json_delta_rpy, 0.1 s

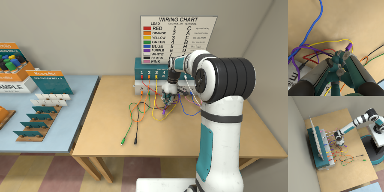R 592 39 934, -15 8 -99, 14 99 5, 15, tips 0 25 105, 10 -6 148, 4 10 148, 5 -10 125, 23 10 79. Base. Head 0 45. Camera 24 187 1557, 71 0 -71, 0 -100 0

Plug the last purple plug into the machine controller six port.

{"arm": {"position": {"x": -4.1, "y": 6.1, "z": -1.5}, "rotation": {"roll": 0.0, "pitch": 0.0, "yaw": -0.4}, "grip": 0.14}}
